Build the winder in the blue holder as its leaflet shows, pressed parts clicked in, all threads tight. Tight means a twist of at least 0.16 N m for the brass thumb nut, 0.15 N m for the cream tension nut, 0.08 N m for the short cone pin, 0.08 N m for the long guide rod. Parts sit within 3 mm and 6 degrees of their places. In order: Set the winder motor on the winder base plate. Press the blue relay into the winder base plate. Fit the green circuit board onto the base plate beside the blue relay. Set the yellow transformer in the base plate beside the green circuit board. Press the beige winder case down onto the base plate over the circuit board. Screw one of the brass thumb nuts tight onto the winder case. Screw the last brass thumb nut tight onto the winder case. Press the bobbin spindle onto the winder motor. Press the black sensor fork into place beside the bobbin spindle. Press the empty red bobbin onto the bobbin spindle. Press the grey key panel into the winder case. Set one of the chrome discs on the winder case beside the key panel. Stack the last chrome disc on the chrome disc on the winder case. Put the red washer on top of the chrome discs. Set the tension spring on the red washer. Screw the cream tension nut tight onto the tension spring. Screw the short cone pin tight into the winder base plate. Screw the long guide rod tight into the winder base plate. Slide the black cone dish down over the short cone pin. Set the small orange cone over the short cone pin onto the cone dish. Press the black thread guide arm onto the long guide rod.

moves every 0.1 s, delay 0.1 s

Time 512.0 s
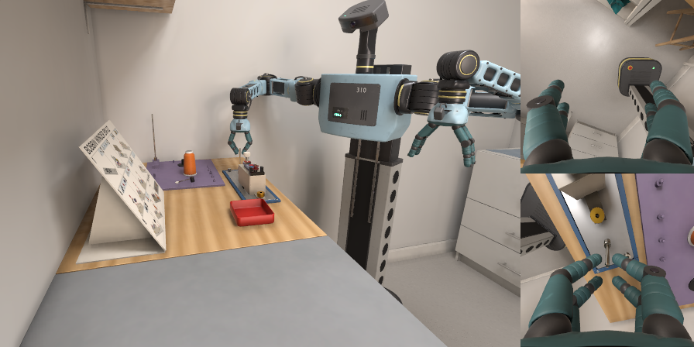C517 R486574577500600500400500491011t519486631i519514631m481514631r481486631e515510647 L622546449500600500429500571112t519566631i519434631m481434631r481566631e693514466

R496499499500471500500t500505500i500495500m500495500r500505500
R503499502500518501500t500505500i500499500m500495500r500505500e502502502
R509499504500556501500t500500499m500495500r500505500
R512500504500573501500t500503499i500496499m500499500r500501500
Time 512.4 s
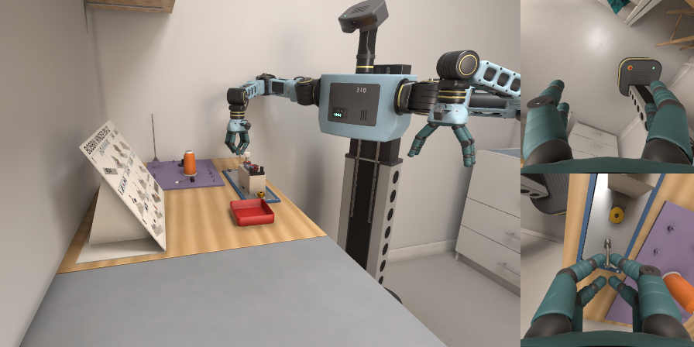C517 R484574576500600500418501443003t519491632i519510632m481509631r481491631e513510646 L622547448500600500429500571112t519566631i519434631m481434631r481566631e693514466

R513500502500577500500t500507497i500489496m500494497r500507497
R512500499500578500500t500511495i500484492m500488493r500512493
R512500496500578500500t500512495i500481491m500485492r500515492
R511500494500578500500r500514492e497503499
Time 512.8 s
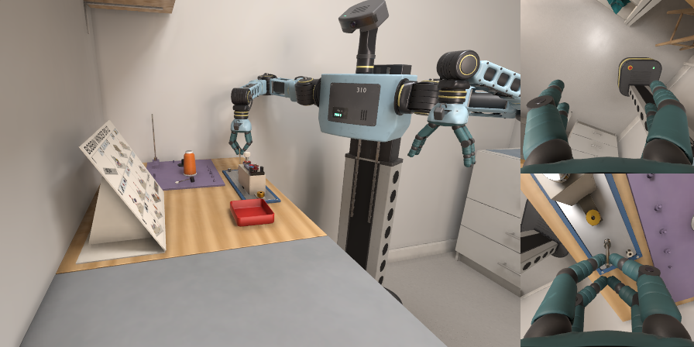C517 R488574577500600500404500528001t518492631i519509632m481506630r481494631e515509647 L622546448500600500429500571112t519566631i519434631m481434631r481566631e693514466

R509499493499578500500t500511495
R507499491499578500500m500487493
R504500490500579500500
R502500489500579500500
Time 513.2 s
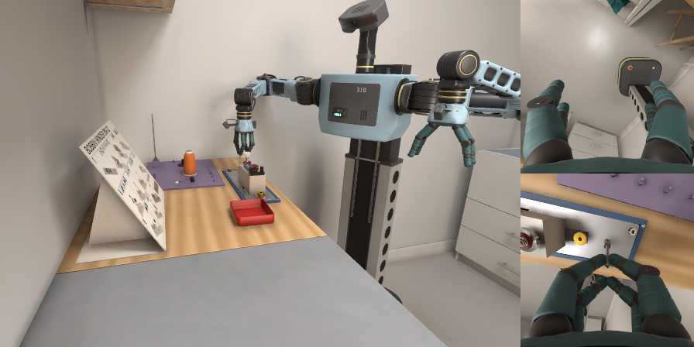C517 R491574574500600500461500592000t518492631i519509631m481506630r481495630e514510647 L622547448500600500429500571112t519566631i519434631m481434631r481566631e693514466

R500499489500579500500
R497499490500578501500
R495499491500578500500
R493499493500578500500
